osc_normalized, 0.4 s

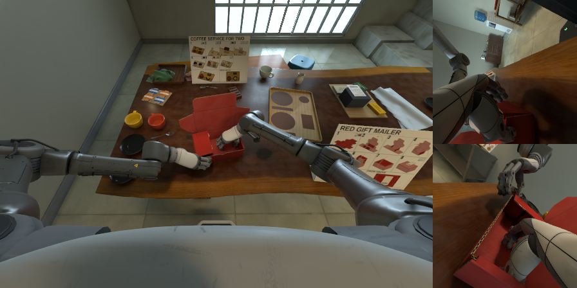R 575 -64 19, 7 2 -100, -21 98 1, 49, tips 13 18 134, 25 83 135, 6 84 136, -12 84 132. L 466 79 78, 53 -37 -76, 48 87 -8, 64, tips 12 -11 134, 25 -91 135, 7 -91 135, -11 -92 131. Base. Head 0 57. Camera 122 1 757, 54 0 -84, 0 -100 0

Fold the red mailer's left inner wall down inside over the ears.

[0.000, 0.000, 0.000, 0.000, 0.000, 0.000, 0.04, 0.000, 0.000, 0.000, 0.001, 0.002, 0.007, 0.000, -0.001, -0.007, 0.000, 0.000, 0.000, 0.040, -0.033, 0.068, -0.362, 0.238, -0.005, -0.22, 0.002, 0.005, 0.008, 0.000, 0.000, 0.000, 0.000, 0.000, 0.000, 0.000, 0.000, 0.000, 0.000, 0.000, 0.000, 0.000, 0.000]
